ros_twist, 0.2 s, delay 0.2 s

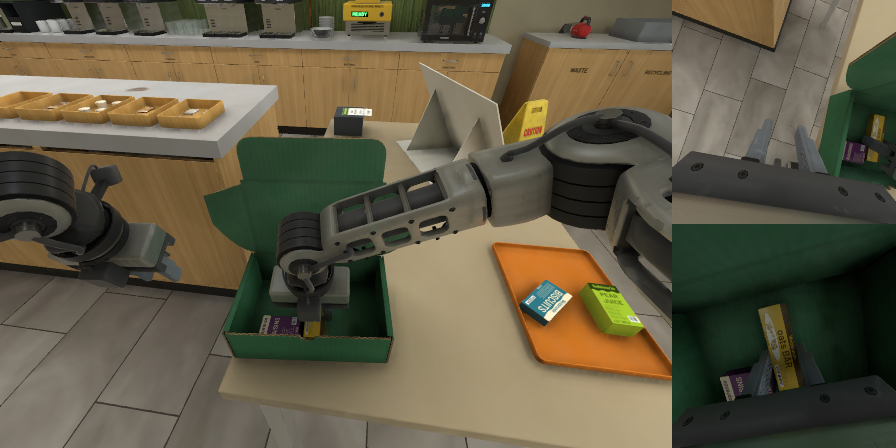R 410 35 801, 19 -1 -98, -3 -100 0, 34. L 411 267 904, 38 -2 -93, -3 -100 0, 32. Base. Head 0 40. Camera 125 0 1240, 77 0 -64, 0 -100 0

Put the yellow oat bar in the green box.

right_twist: {linear: {x: 0.000, y: 0.000, z: 0.000}, angular: {x: 0.00, y: 0.00, z: 0.00}}
right_gripper: {position: 0.049}
left_twist: {linear: {x: 0.000, y: 0.000, z: 0.000}, angular: {x: 0.00, y: 0.00, z: 0.00}}
left_gripper: {position: 0.032}
cmd_vel: {linear: {x: 0.000, y: 0.000}, angular: {z: 0.00}}
head: {pan: 0.00, tilt: 0.00}
